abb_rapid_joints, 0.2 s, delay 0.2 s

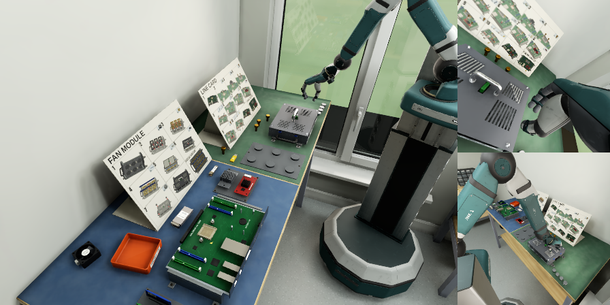R joints 83 37 122 -16 -1, 133 -502 117, -1 0 -100, 14 -99 0, 28, tips 15 25 124, 21 67 125, 4 67 125. Torso joints 805. Base. Camera 1393 148 832, -57 -54 -62, -69 72 0
MoveAbsJ [83.3,37.0,122.4,-16.3,-1.4], vmax, fine, tool0;
g_MoveTo 27.6;
Set_thumb [14.9,24.8,124.4];
Set_index [20.9,67.4,125.4];
Set_middle [4.3,67.3,125.4];
Set_torso [804.5];
Set_base [0.0,0.0,0.0];

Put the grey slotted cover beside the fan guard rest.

MoveAbsJ [73.1,38.9,118.2,-13.9,-1.8], vmax, fine, tool0;
g_MoveTo 25.9;
Set_thumb [14.8,26.1,124.4];
Set_index [20.9,67.3,125.6];
Set_middle [4.3,66.9,125.4];
